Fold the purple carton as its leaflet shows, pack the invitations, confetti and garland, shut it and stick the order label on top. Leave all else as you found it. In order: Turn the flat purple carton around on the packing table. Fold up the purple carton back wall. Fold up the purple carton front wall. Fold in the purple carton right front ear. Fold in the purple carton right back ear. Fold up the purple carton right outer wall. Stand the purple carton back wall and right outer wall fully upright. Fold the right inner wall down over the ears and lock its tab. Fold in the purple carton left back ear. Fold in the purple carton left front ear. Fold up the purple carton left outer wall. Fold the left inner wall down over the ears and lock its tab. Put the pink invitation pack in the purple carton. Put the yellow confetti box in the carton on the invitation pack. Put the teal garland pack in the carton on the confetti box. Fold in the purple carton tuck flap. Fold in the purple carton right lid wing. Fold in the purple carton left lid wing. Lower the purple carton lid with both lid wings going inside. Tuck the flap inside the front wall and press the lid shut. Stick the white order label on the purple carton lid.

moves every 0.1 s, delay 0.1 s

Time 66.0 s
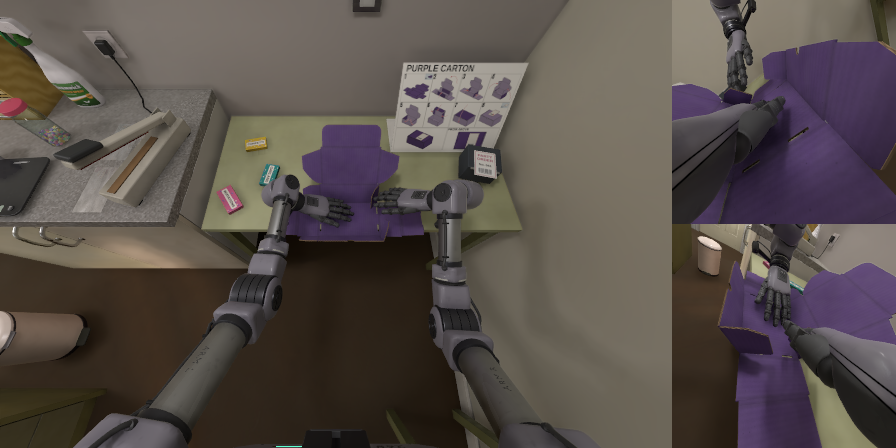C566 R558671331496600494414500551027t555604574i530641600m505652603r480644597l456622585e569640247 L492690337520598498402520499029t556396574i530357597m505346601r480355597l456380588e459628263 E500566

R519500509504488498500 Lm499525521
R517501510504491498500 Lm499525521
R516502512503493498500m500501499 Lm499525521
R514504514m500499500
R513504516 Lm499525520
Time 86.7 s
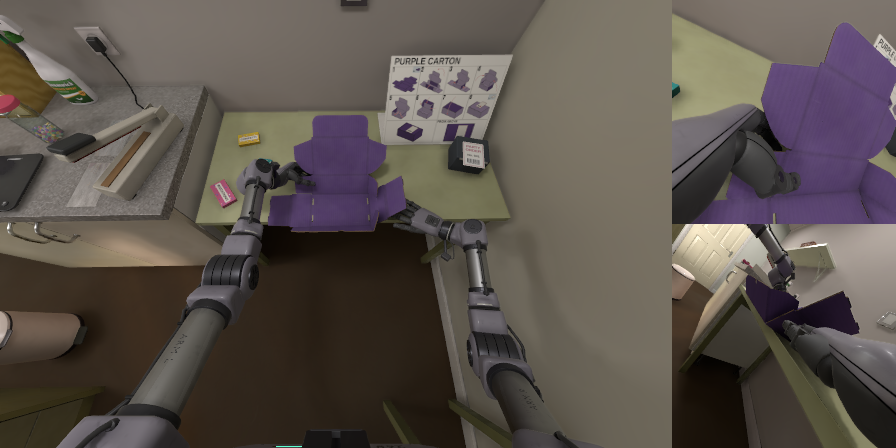C566 R564690332460586532424450541029t555604574i530643597m505653602r480645598l456622585e589642232 L480670371588547492507472404036t515478625i523427625m505428625r487428622l467429609e447620272 E500566

Lt500495500i500504500m500505500r500505500l501505500
Lt500495500i500504500m500505500r500505500l501504500
Lt500495500i500504500m500505500r500505500l501504500
Lt500495500i500504500m500505500r500505500l501504500
Lt500495500i500504500m500505500r500505500l501504500
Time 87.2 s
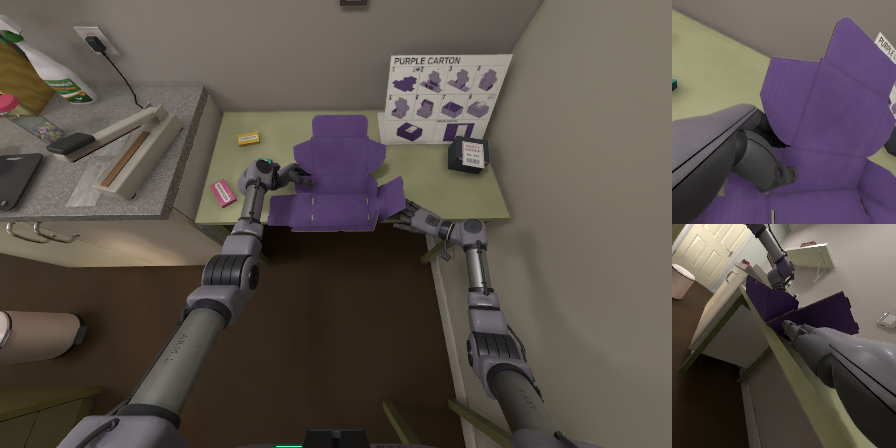C566 R564690332460586532424450541029t555604574i530643597m505653602r480645598l456622585e589642232 L481671370588546492506471404020t515470625i522434625m505436625r488436622l469437609e447620272 E500566

Lt500495500i500504500m500505500r500505500l501504500
Lt500495500i500504500m500505500r500505500l501504500
Lt500495500i500504500m500505500r500505500l501504500
Lt500495500i500504500m500505500r500505500l501504500
Lt500495500i500504500m500505500r500505500l501504500
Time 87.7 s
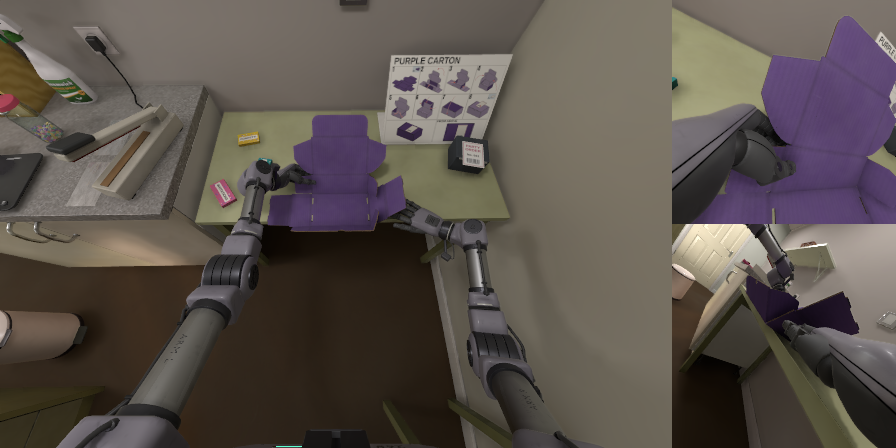C566 R564690332460586532424450541029t555604574i530643597m505653602r480645598l456622585e589642232 L481671370588546491506471405006t515463625i522440625m505444625r488443622l470444609e447620272 E500566

Lt500495500i500504500m500505500r500505500l501504500
Lt500497499i500501500m500501500
Lt501483493i499507497m500503498
Lt504468484i499515493m500507495
Lt506461476i498521489m500511493
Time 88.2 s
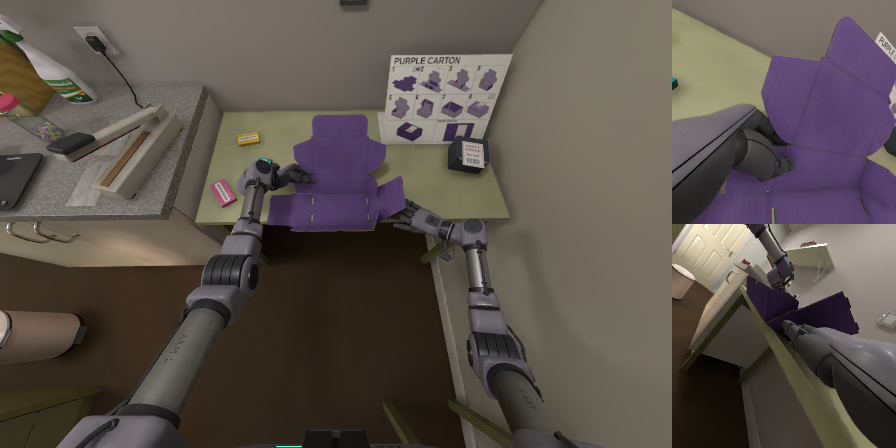C566 R565690332460586532424450541029t555604574i530643597m505653602r480645598l456622585e589642232 L481671370588546491506471405000t515458624i521442625m505447625r489449622l471448609e447620272 E500566

Lt505463478i498522490
Lt505465479m500512494
Lm500512493
L500500500i498523489
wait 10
L500500499501500500500
L500497496506502503500
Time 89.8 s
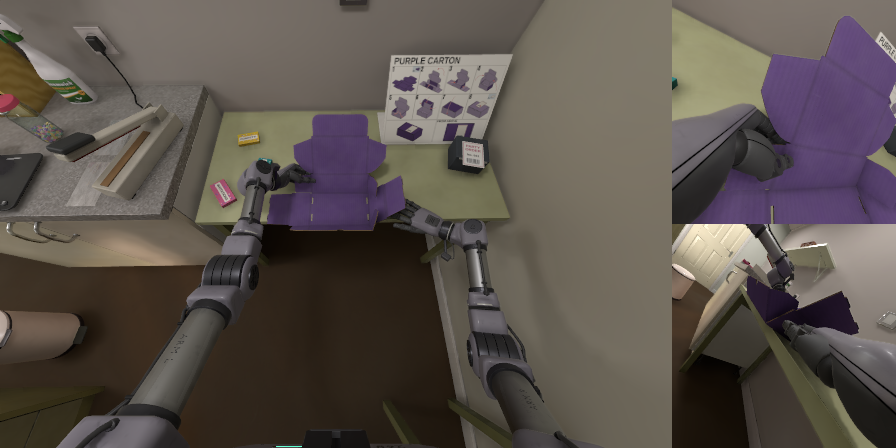C566 R564690332460586532424450541029t555604574i530643597m505653602r480645598l456622585e589642232 L481671370588546491506471405000t516456623i521442625m505447625r489449622l471448609e447620272 E500566

L501495491510504505500
L501493487513505507500t505466480m500513493r500506497
L501494487512505506500
L501496492508504504500
hold
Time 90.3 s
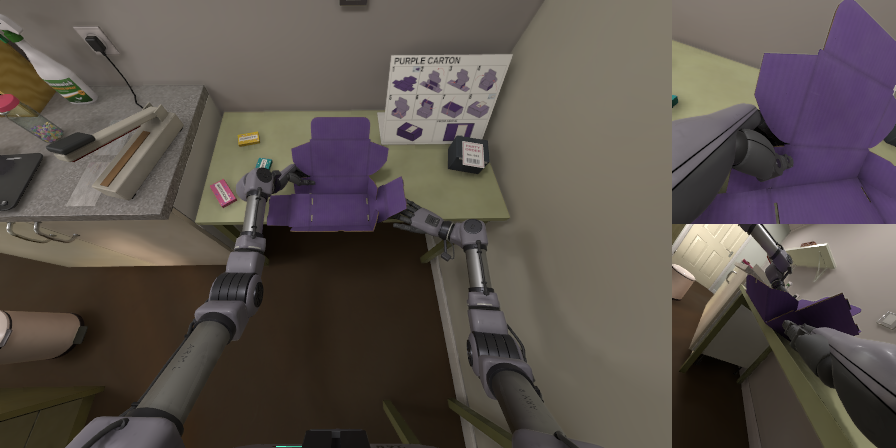C566 R564690332460586532424450541029t555604574i530643597m505653602r480645598l456622585e589642232 L481669366584554495502487401000t515456623i521442625m505446625r489450621l471448609e448629263 E500566

hold
hold
hold
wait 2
L500500501
hold
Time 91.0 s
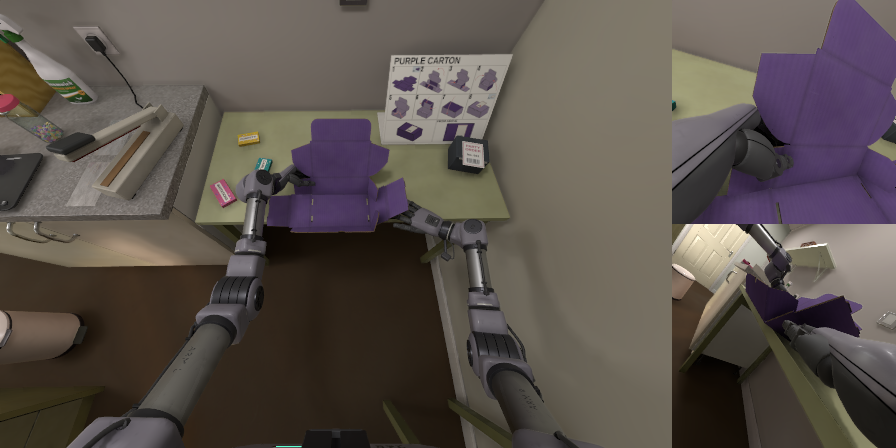C566 R564690332460586532424450541029t555604574i530643597m505653602r480645598l456622585e589642232 L481668365583555495501490401000t515456623i521442625m505447625r489450621l471448609e448630262 E500566

hold
hold
Rt504496500
Rt504493503
Rt505492503
Rt510488505
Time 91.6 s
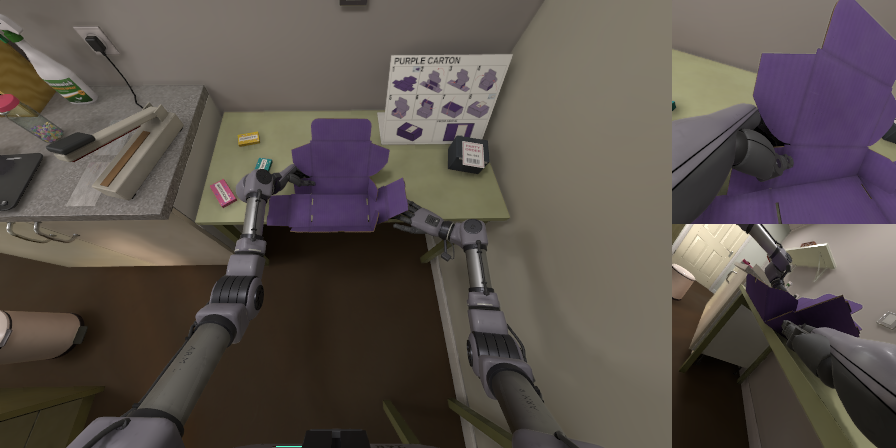C566 R564690332460586532424450541032t557601575i530643597m505653602r480645598l456622585e589642232 L481668365583555495501490401000t515456623i521442625m505447625r489450621l471448609e448630263 E500566

Rt514485507
Rt515482509
Rt515480507
Rt514480504
Rt514480502
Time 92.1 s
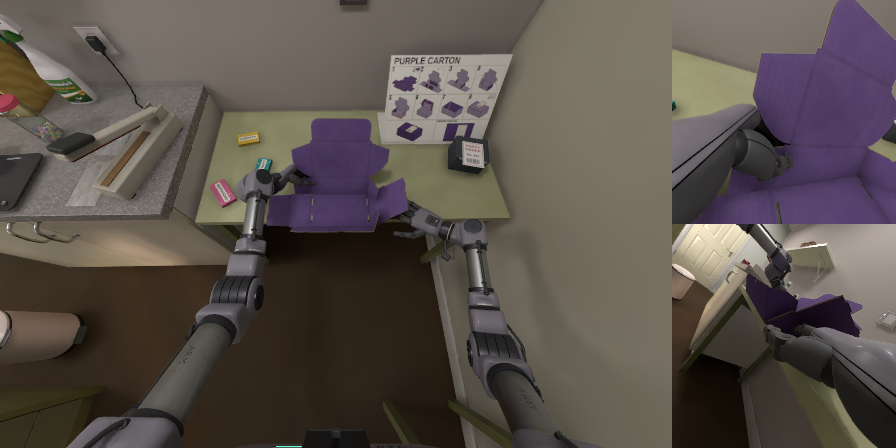C566 R564690332460586532424450541054t575579586i530643597m505653602r480645598l456622585e589642232 L481668365583555495501490401000t515456623i521442625m505447625r489450621l471448609e448630263 E500566

Rt514479500
Rt513479499 Lt505467481m500514492
Rt510480497
Rt506487498
hold
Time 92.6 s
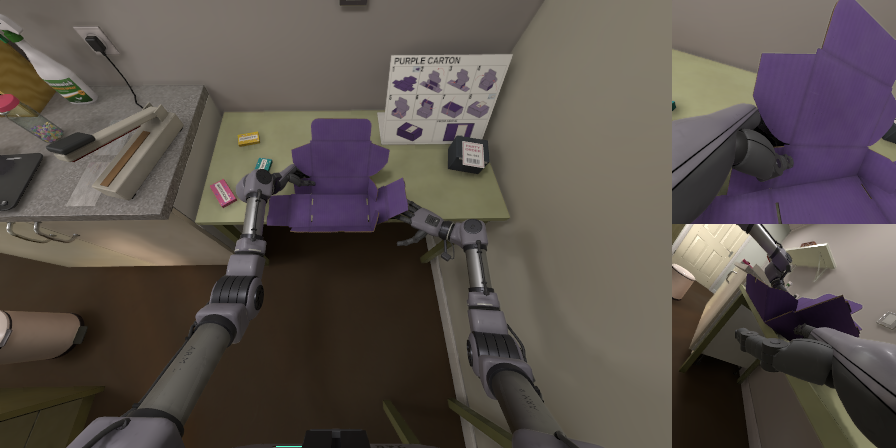C566 R564690332460586532424450541086t596547586i530643597m505653602r480645598l456622585e589642232 L481668365583555495501490401000t515456623i521442625m505447625r489450621l471448609e448630263 E500566

R499500500
R499500501
hold
hold
hold
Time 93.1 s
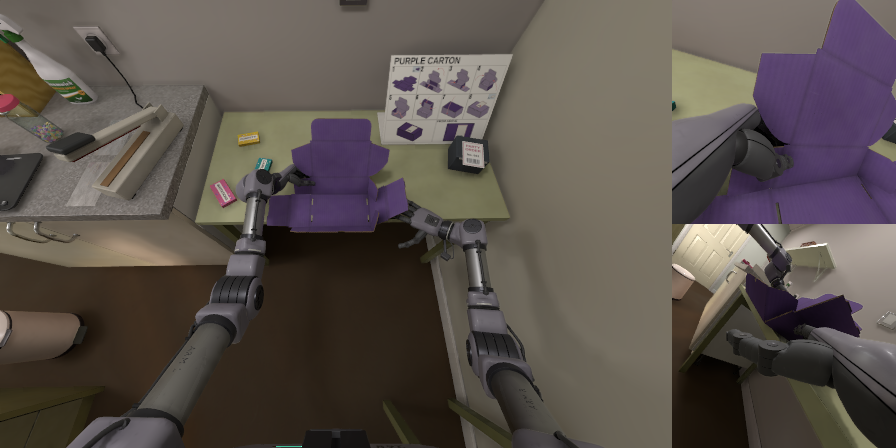C566 R564690332460586532424450541092t599540585i530643597m505653602r480645598l456622585e588642232 L481668366583555495501490401000t515456623i521442625m505447625r489450621l471448609e448630263 E500566

R495498500499500501500
R490496500499500503500
R487496502500499505500
R488496504500498506500
R488496506500498506500
R488497506500498506500
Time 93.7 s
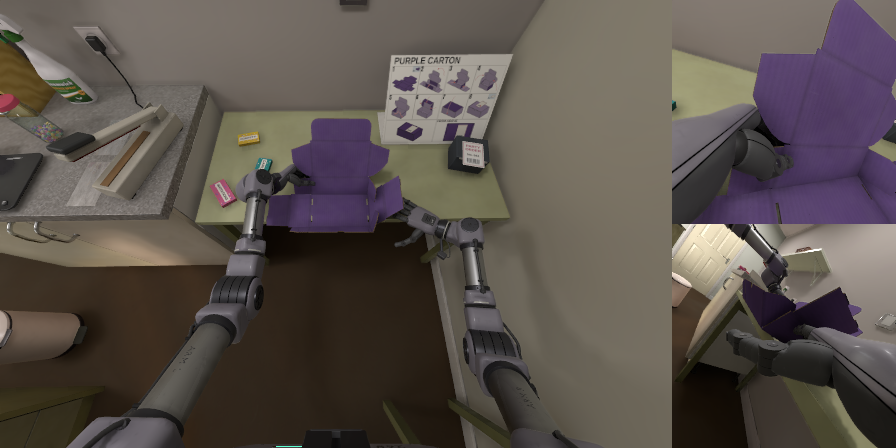C566 R560688333455584531426446540092t599540585i530642598m505653602r480645598l456622585e587642234 L481668365583555495501490401000t515456623i521442625m505447625r489450621l471448609e448630263 E500566

R487498505501498506500
R487498504501498505500
R487499503501499505500
R487499503501499505500
R491500502
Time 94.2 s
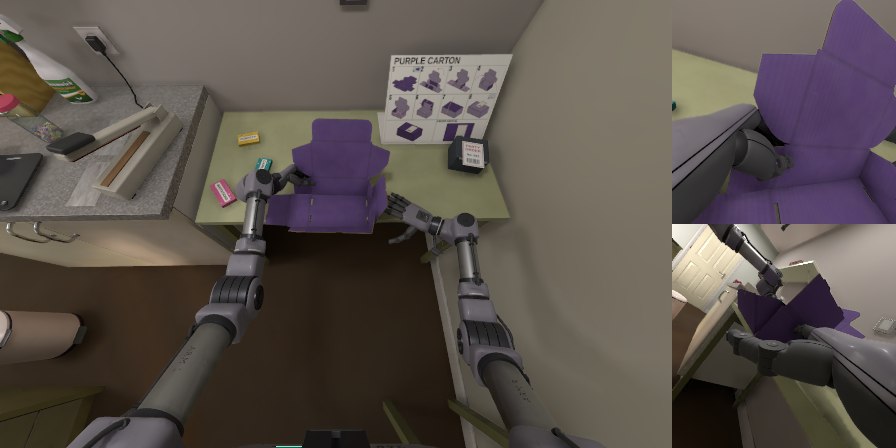C566 R553687335446578530431438537092t599540585i530642598m505653602r480645598l456622585e584641238 L481668365583555495501490401000t515456623i521442625m505447625r489450621l471448609e448630263 E500566

hold
R500500500500500500500
hold
hold
L500500498504500500500
L500500495508500500500
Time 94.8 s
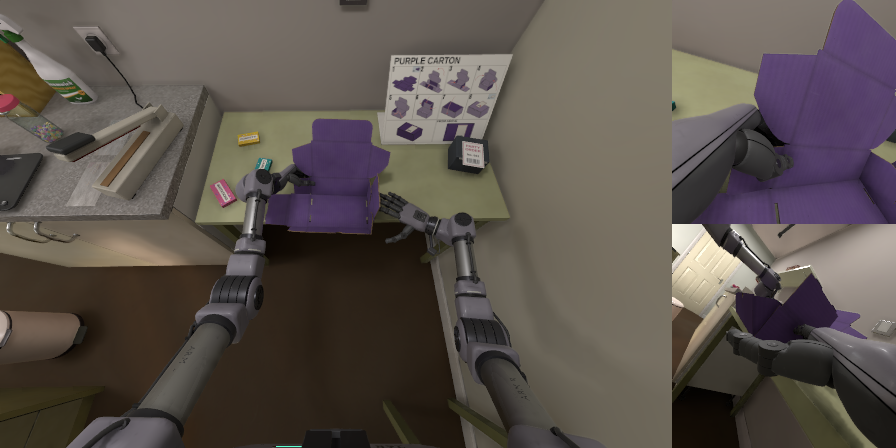C566 R550686336443576531433436536092t599540585i530642598m505653602r480645598l456622585e583641240 L481668365583555495500490401000t515456623i521443625m505447625r489450621l471448609e448630263 E500566

L500500493510500500500
L500500493511500500500
L500500494511500500500
L500500494511500500500t505468482i498523489
L500500494511500500500
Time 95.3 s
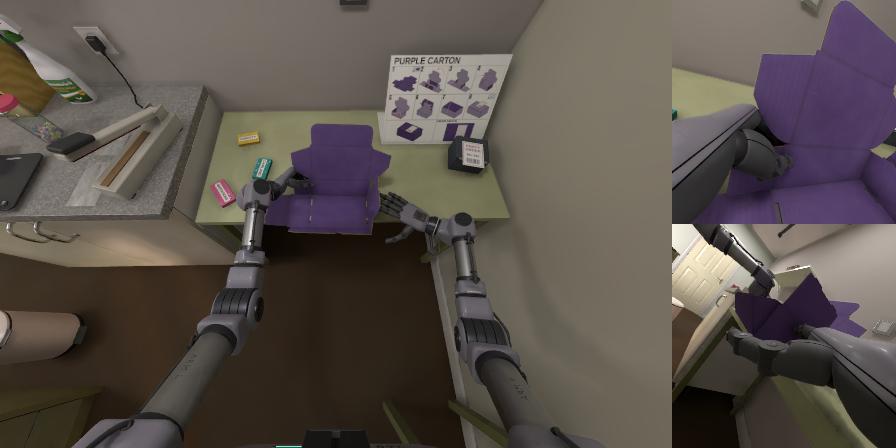C566 R551686336443576531433436536092t599540585i530643597m505653602r480645598l456622585e583641240 L481668363584555504501506400000t515456623i521442625m505447625r489450621l471448609e447636256 E500566

L500500494510500500500
L500500495510500500500
L500500494511500500500
L501500494511500500500
L500500494510500500500
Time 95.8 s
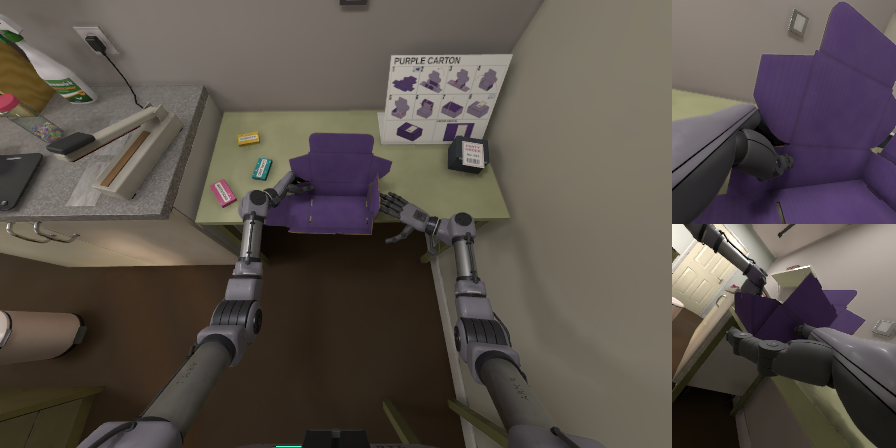C566 R551686336443576531433436536092t599540585i530643597m505653602r480645598l456622585e583641239 L481668361584553514501525403000t516456623i521442625m505447625r489451621l471448609e445640250 E500566

L500500497506500500500
hold
hold
hold
R500493498502501504500
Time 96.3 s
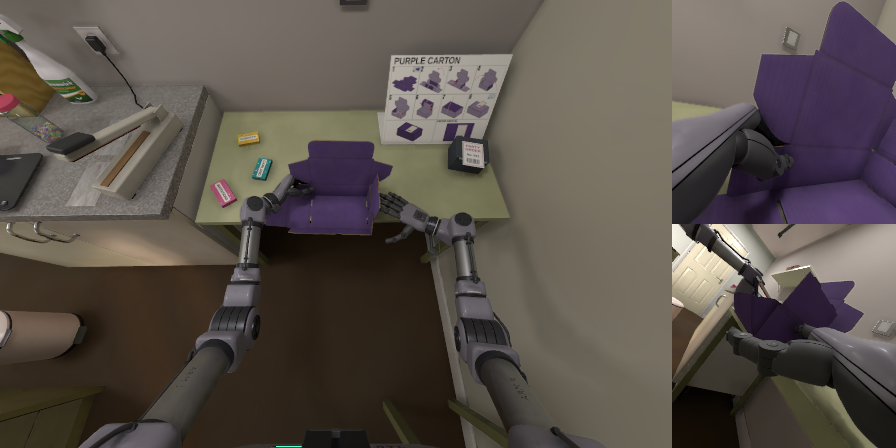C566 R551686336443576531433436536092t599540585i530643597m505653602r480645598l456622585e583641239 L481668359584551519501534406000t516456623i521443625m505447625r489451621l471448609e444641247 E500566

R499487495504502507500
R497484494504502508500
R493485495503501506500
R488486498502501504500 L500500500
R485489499501501502500
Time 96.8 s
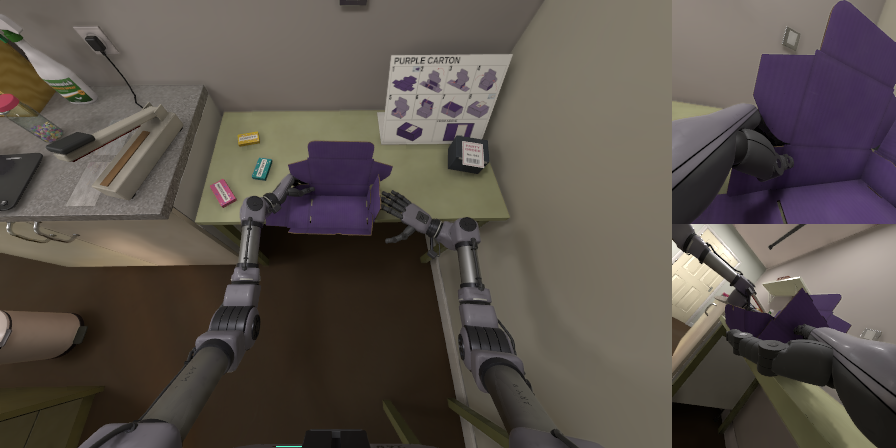C566 R549680334437569536440428534092t599540585i530642598m505653602r480645598l456622585e585642235 L481668359584551519501533406000t516456623i521443625m505447625r489451621l471448609e444641248 E500566

R482492499500501500500
R482495500499501499500
R481496501499502498500
R480498500498503497500 Lt504468482m500515491
R478500499498504496500
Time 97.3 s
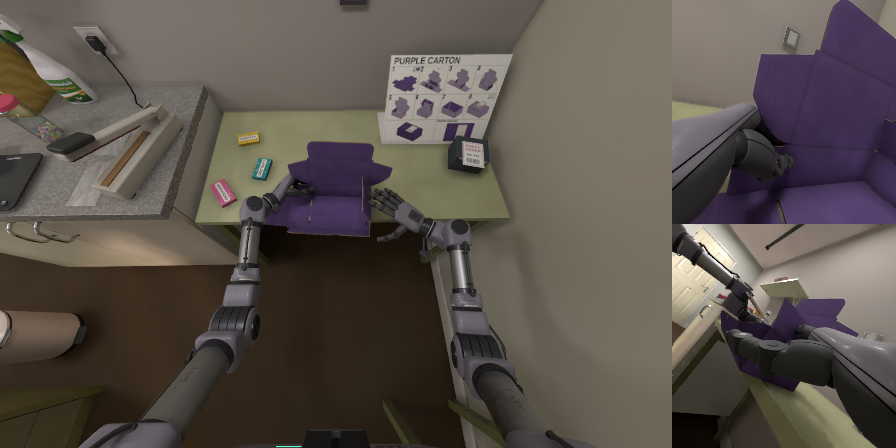C566 R541676334438569537441427536093t599540585i530643597m505653602r480645598l456622585e580645231 L480668359584551519501533406000t516456623i521443625m505447625r489450621l471448609e444641247 E500566

R480501498498504495500
R486501499
hold
hold
hold
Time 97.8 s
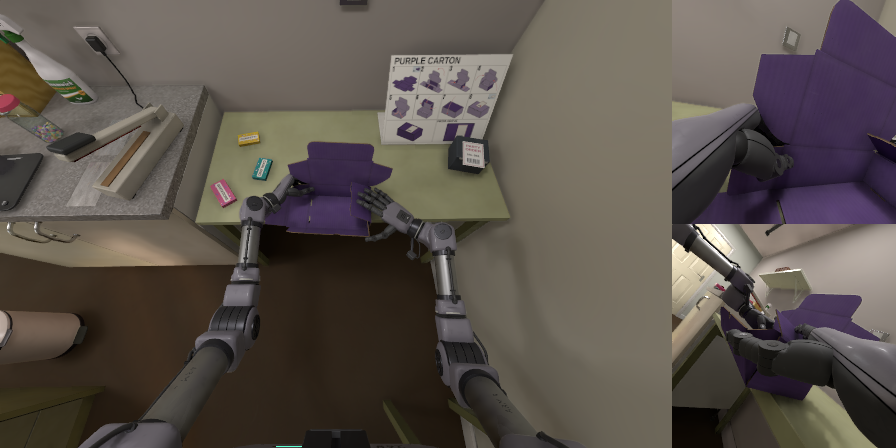C566 R533676334442572538440431540093t599540585i530644596m505653602r480645598l456622585e573648228 L481668359584551519501534406000t515456623i521443625m505447625r489450621l471448609e444641248 E500566

R495502497498502497500
R490502495497503496500
R486502493497504496500
R487501494498503497500
R491501495499502497500
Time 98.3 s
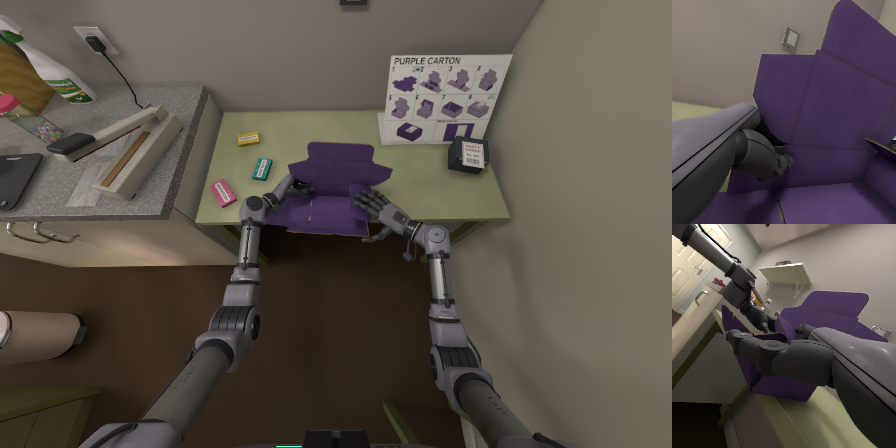C566 R531676332446575538439434544094t599540585i530645595m505653602r480645598l456622585e568649225 L481668359584551519501534406000t515456623i521443625m505447625r489450621l471448609e444641247 E500566

hold
hold
hold
Rt484512513
Rt481517512
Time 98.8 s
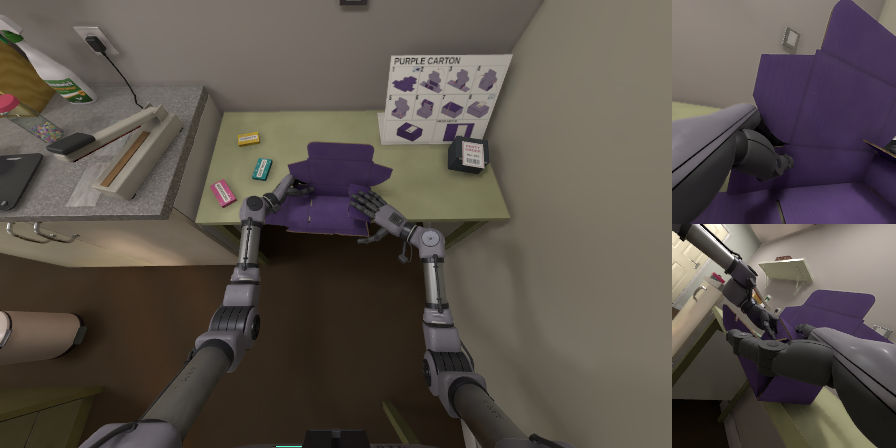C566 R529676331448576539439435546094t598541586i531645595m505654602r480645598l456622585e565650223 L481668359584551519501534406000t515456623i521443625m505447625r489450621l471448609e444641247 E500566

Rt481516510 Lt504469483
Rt478520504
Rt478519501
Rt481515500
Rt487504501
